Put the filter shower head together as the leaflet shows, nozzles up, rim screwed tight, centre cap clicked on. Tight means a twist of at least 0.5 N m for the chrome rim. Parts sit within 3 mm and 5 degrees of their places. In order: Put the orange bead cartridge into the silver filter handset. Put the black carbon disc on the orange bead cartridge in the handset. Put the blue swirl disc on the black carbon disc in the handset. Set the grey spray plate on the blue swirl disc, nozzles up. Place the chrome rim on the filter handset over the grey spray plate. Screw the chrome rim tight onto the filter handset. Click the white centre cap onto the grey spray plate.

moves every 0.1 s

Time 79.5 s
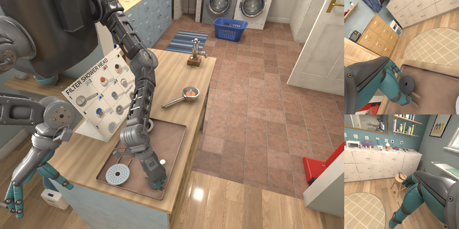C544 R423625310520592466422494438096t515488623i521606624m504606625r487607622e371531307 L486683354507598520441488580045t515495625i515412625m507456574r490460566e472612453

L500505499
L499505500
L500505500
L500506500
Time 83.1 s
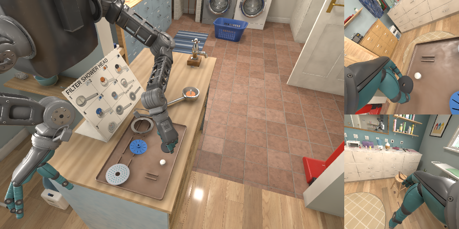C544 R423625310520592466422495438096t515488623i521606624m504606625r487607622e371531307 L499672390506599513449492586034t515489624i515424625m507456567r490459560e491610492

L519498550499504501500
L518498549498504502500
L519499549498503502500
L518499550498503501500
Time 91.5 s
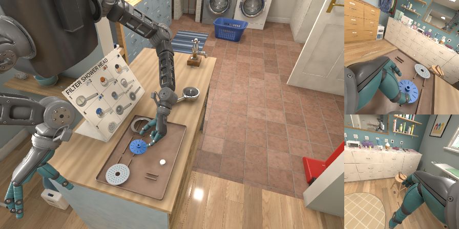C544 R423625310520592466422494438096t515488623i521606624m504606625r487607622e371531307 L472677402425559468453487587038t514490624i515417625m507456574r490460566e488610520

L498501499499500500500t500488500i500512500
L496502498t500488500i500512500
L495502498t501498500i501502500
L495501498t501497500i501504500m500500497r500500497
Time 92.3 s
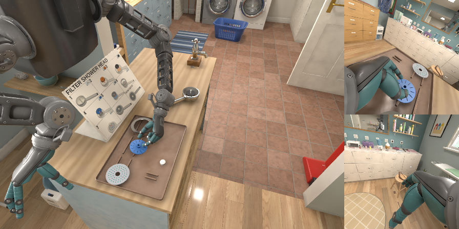C544 R423625310520592466422494438096t515488623i521606624m504606625r487607622e371531307 L469679400425558468453487587019t515477624i515430625m506457574r490460566e487611519

L495502498t500497500i500504500m500500499r500500499
L495501498t500497500m500500497r500500497
L496502498t500500501i500499500m500500501r500500501
L496503498t500502500r500500501
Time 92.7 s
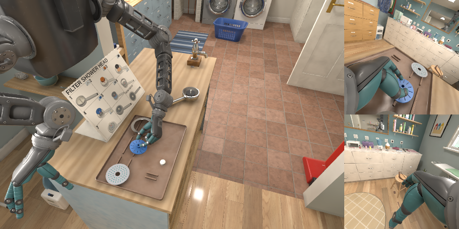C544 R423625310520592466422494438096t515488623i521606624m504606625r487607622e371531307 L467679399425558468453487587015t515475624i515432625m506457572r490460564e487611518

L496504498t500502500r500500502
L497504499
L498505499
L499506500500499501500
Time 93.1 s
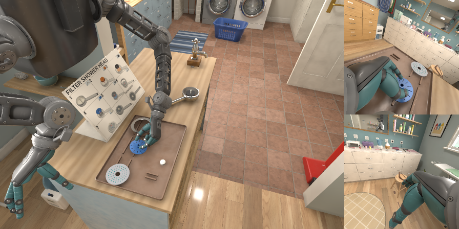C544 R423625310520592466422494438096t515488623i521606624m504606625r487607622e371531307 L466681399425558468453487587019t515477624i515430625m506457574r490460566e486613517

L499506500
L500506500500500500500
L500505500
L500505500
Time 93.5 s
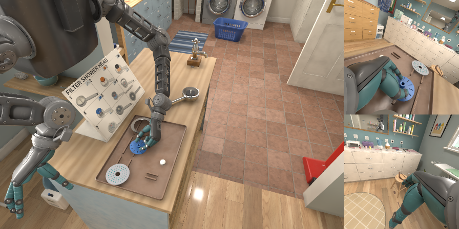C544 R423625310520592466422494438096t515488623i521606624m504606625r487607622e371531307 L465684399425558468452487587019t515477624i515430625m506457574r490460566e485614517

L500505500
L500505500
L499499500
L499499501t498499500
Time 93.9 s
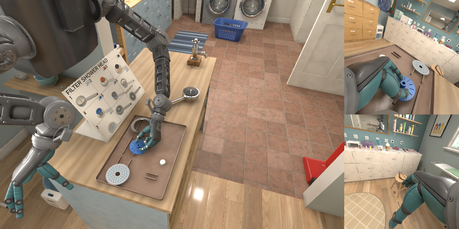C544 R423625310520592466422494438096t515488623i521606624m504606625r487607622e371531307 L465684399425558468452487587018t516477624i515430625m506457574r490460566e484615517

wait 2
L500500500
hold
Lt500495500i500504500
hold
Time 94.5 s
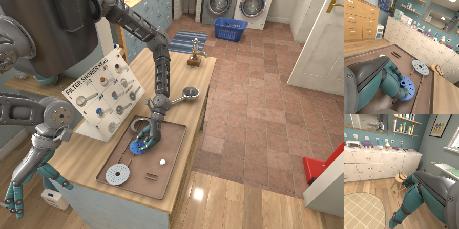C544 R423625310520592466422494438096t515488623i521606624m504606625r487607622e371531307 L465684399425558467452487587017t515476624i515430625m506457574r490460566e485615517

Lt500495500i500505500
Lt499496500i500505500
Lt499496500i500505500
Lt499496500i500505500
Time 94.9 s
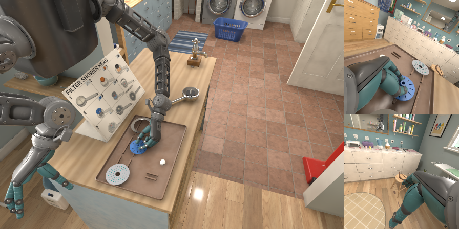C544 R423625310520592466422494438096t515488623i521606624m504606625r487607622e371531307 L465684399425558467452487587007t515469624i515437625m506457574r490460566e485615517

Lt500496500i501505500
Lt500496500i500501500
Lt500498499i500503499
Lt501494498i501507498m500500498r500500498
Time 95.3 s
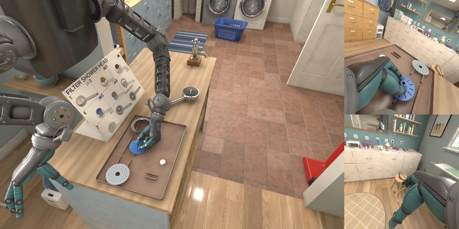C544 R423625310520592466422494438096t515488623i521606624m504606625r487607622e371531307 L465684399425558467452487587005t515468625i516438626m506457574r490460566e485615517

Lt501490497i502511497m500500497r500500497
Lt501489497i502512496m500500497r500500497
Lt501493498i501507498m500500497r500500497
Lt500496499i500504499m500500497r500500497
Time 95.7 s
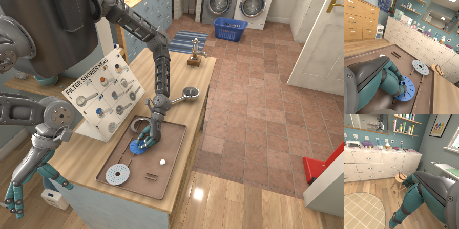C544 R423625310520592466422494438096t515488623i521606624m504606625r487607622e371531307 L465684399425558468452487587004t515467624i516440625m506456570r490460562e485615517

Lm500500497r500500497
Lm500500497r500499498
hold
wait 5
L501489501
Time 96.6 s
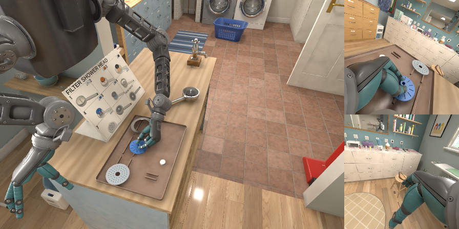C544 R423625310520592466422494438096t515488623i521606624m504606625r487607622e371531307 L465684399425558467452487587004t515468624i516440626m506456567r490459560e485615517

L504477504
L514472517500499499500
L523474530499498498500t501495498i501505498
L529483539499498498500e496482537
